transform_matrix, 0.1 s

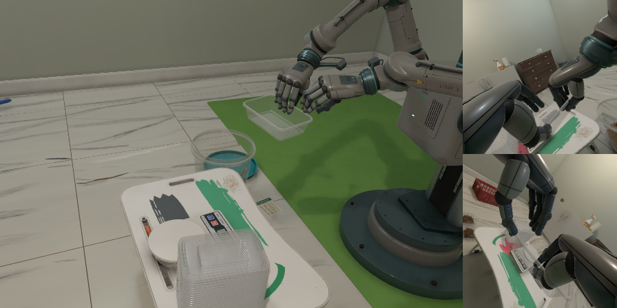R 567 4 569, 21 13 -97, 67 70 24, 0, tips 16 44 121, 21 58 122, 4 52 123, -12 51 119, -28 53 107. L 528 69 609, 37 -33 -87, -92 -1 -39, 34, tips 15 -23 122, 21 -72 123, 4 -72 123, -12 -72 120, -27 -74 107. Camera 902 923 1002, -16 -84 -52, -99 15 6
right matrix: -0.713 0.669 0.209 0.567 0.698 0.704 0.130 0.004 -0.060 0.239 -0.969 0.569; gripper: 0.000; thumb: 0.016 0.044 0.121; index: 0.021 0.058 0.122; middle: 0.004 0.052 0.123; ring: -0.012 0.051 0.119; little: -0.028 0.053 0.107
left matrix: -0.124 -0.921 0.370 0.528 -0.943 -0.007 -0.334 0.069 0.310 -0.390 -0.867 0.609; gripper: 0.034; thumb: 0.015 -0.023 0.122; index: 0.021 -0.072 0.123; middle: 0.004 -0.072 0.123; ring: -0.012 -0.072 0.120; little: -0.027 -0.074 0.107

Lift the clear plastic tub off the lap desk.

right matrix: -0.713 0.669 0.209 0.567 0.698 0.704 0.131 0.004 -0.059 0.240 -0.969 0.569; thumb: 0.015 0.058 0.114; index: 0.021 0.051 0.120; middle: 0.005 0.045 0.120; little: -0.028 0.054 0.107
left matrix: -0.116 -0.921 0.373 0.528 -0.941 -0.019 -0.339 0.068 0.320 -0.390 -0.864 0.609
